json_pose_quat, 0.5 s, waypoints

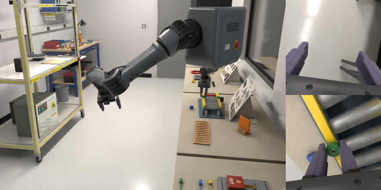R 401 -690 944, 0 0 -100, -96 -29 0, 27. L 529 214 1070, 19 -50 -85, -80 -58 16, 94. Base. Camera -636 1269 1657, 62 -72 -31, -76 -65 0
{"right": {"position": [0.401, -0.690, 0.944], "rotation": [0.001, 0.804, -0.594, 0.000], "gripper": 0.027}, "left": {"position": [0.529, 0.214, 1.070], "rotation": [0.190, 0.866, -0.416, 0.200], "gripper": 0.094}, "base": [0.000, 0.000, 0.000]}

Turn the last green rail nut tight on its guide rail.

{"right": {"position": [0.399, -0.691, 0.945], "rotation": [0.000, 0.380, -0.925, 0.000], "gripper": 0.000}}
